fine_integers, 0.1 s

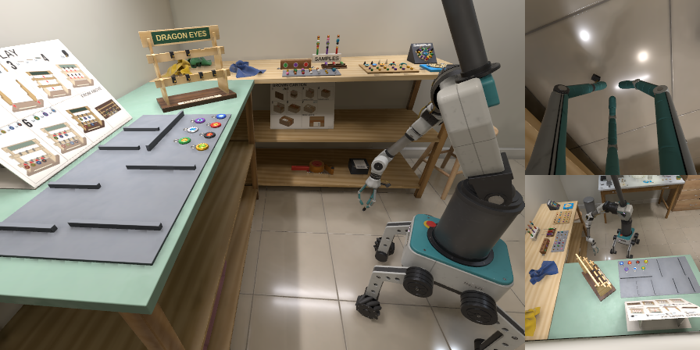R 370 -434 85, 4 10 -99, 37 92 11, 28, tips 0 -20 199, 18 10 199, -18 10 200. Base. Camera 263 849 1143, 46 -67 -58, -84 -54 -5
36972,-43414,8527,5863,30563,1606,2764,0,-1991,19928,1786,1021,19913,-1756,996,19977,0,0,0

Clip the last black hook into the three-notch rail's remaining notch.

36831,-47700,6534,5851,30542,1330,2775,0,-2009,19933,1795,1017,19907,-1747,997,19982,9,-4,-1
